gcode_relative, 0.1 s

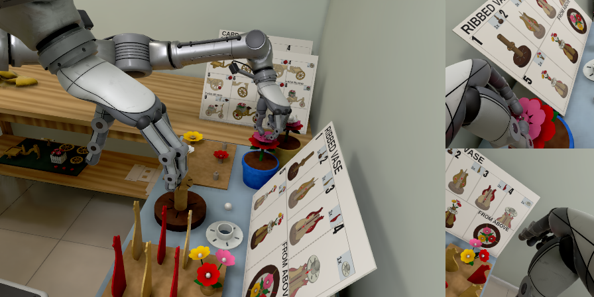R 627 17 329, 0 0 -100, 100 0 0, 104, tips 9 -10 133, 25 112 135, 7 113 135, -11 113 131. L 775 482 154, -5 -15 -99, -77 63 -6, 3, tips 17 -37 123, 18 -65 124, 7 -47 73, -11 -45 65. Camera 809 -321 594, -15 84 -53, 97 24 9

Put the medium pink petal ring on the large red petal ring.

T2 G91 G1 X-1.0 Y-0.2 Z-1.8 A0.0 B0.0 C0.0 S0.0
